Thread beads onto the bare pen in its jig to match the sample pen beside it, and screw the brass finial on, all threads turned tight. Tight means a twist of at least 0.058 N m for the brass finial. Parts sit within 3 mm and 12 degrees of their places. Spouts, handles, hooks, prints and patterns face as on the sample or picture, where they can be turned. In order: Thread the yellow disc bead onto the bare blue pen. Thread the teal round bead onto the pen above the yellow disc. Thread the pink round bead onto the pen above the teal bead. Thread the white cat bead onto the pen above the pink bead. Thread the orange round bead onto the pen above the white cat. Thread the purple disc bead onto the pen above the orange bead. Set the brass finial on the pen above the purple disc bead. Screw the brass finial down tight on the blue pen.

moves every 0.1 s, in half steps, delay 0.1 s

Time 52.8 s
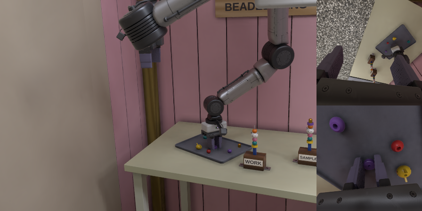C517 R549666636500600500408500460021e615571642 L489565592500600500528500596094e488524511

R500472500
R506452495500502500497
R510436485e543490514
R522430468
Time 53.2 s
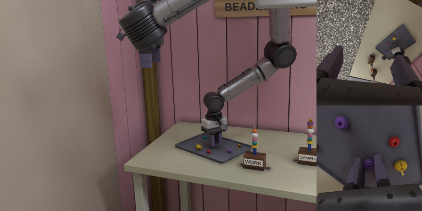C517 R549658635500600500408500461021e621570644 L489565592500600500528500596094e488524511

R534432449
R543434435
R546436429
R546436429
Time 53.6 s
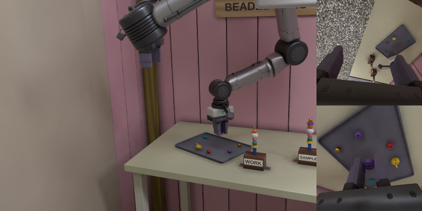C517 R557644624500600500408500461021e633568640 L489565592500600500528500596094e488524511

R546436429
R545438428
R545440428e543486470
R547446425e542484469
